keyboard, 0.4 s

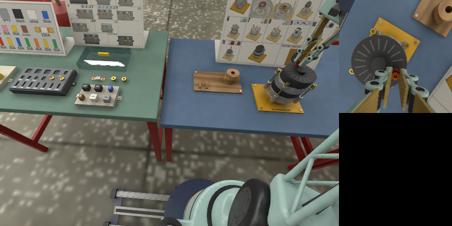R 564 423 533, 1 100 1, -30 -1 95, 15. Base. Camera 1443, 0 85 53, 100 0 0

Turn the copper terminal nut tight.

> e35 x6
